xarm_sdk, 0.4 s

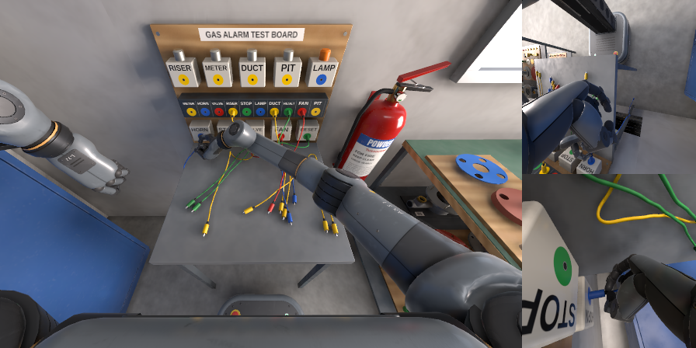R 670 246 834, 57 82 0, -43 29 -85, 0, tips 15 39 108, 24 52 109, 6 45 64, -13 42 58. L 408 372 954, 62 30 -72, 44 63 64, 6, tips 17 -30 107, 25 -63 109, 6 -44 75, -13 -40 67. Base. Head 0 50. Camera 128 1 1281, 65 0 -76, 0 -100 0
right.set_servo_cartesian([670.4, 246.3, 834.4, -90.1, 31.4, -34.5])
right.set_gripper_position(0)
right.move_thumb(14.7, 38.9, 107.6)
right.move_index(24.4, 52.1, 109.3)
right.move_middle(5.6, 45.0, 64.4)
right.move_ring(-13.5, 42.4, 57.6)
left.set_servo_cartesian([408.0, 372.4, 953.9, 138.4, 14.9, 132.1])
left.set_gripper_position(56)
left.move_thumb(16.9, -30.5, 107.2)
left.move_index(25.4, -62.7, 108.6)
left.move_middle(5.6, -43.8, 75.1)
left.move_ring(-13.1, -40.3, 66.8)
base.move(0.0, 0.0, 0.0)
head.move(-0.1, 49.8)

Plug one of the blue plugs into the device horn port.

right.set_servo_cartesian([670.0, 245.1, 834.8, -90.0, 31.3, -34.6])
right.move_thumb(19.6, 53.5, 98.6)
right.move_index(23.4, 36.9, 98.3)
right.move_middle(5.6, 45.0, 64.3)
right.move_ring(-13.5, 42.3, 57.9)
left.set_servo_cartesian([407.6, 371.9, 954.3, 138.3, 14.9, 132.1])
left.set_gripper_position(60)
left.move_thumb(16.8, -30.6, 107.2)
left.move_index(25.3, -62.8, 108.5)
left.move_middle(5.6, -43.9, 75.6)
left.move_ring(-13.1, -40.3, 66.9)
